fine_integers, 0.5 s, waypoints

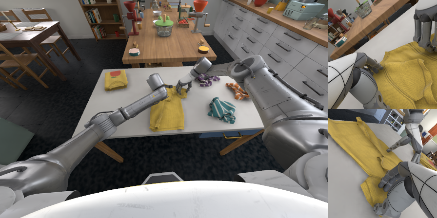R 725 -211 818, 0 -1 -100, -16 99 -1, 38, tips 14 24 134, 25 78 135, 6 78 135, -11 78 132. L 713 -21 828, 2 0 -100, -100 2 -2, 104, tips 9 10 133, 25 -113 135, 6 -112 135, -11 -113 132. Base. Camera 131 -8 1412, 60 -5 -80, -9 -100 0
72504,-21081,81789,-2566,31268,-92,3758,1420,2414,13432,2487,7787,13550,629,7797,13528,-1100,7827,13151,71347,-2061,82823,-21930,22287,-288,10370,870,1047,13290,2502,-11268,13464,644,-11238,13550,-1140,-11273,13173,0,0,0

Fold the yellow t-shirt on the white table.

72509,-21032,81305,-2566,31265,-101,3513,1468,2851,13382,2486,7587,13542,631,7684,13522,-1100,7377,13151,71354,-2068,82815,-21930,22288,-285,10370,889,1050,13302,2498,-11271,13462,640,-11240,13473,-1136,-11288,13169,-16,-1,-1
